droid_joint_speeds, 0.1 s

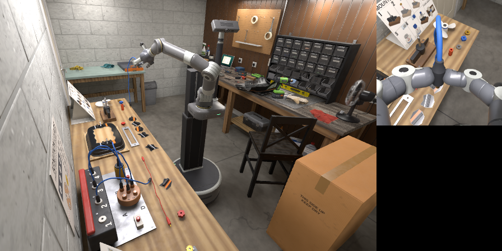R joints 17 50 -122 106 23 58 79, -133 -508 514, -65 -48 -59, -59 81 0, 9, tips 0 -18 157, 30 94 176, 0 14 160, -30 95 177. Torso joints 791. Base. Camera 1424 -745 867, -80 35 -49, 38 92 5

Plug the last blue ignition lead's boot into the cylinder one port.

[0.01, 0.00, 0.01, -0.01, 0.00, 0.00, 0.00, 1.00, 0.000, 0.000, 0.000, 0.000, 0.000, 0.000, 0.000, 0.000, 0.000, 0.000, 0.000, 0.000, 0.000, 0.000, 0.000, 0.00]
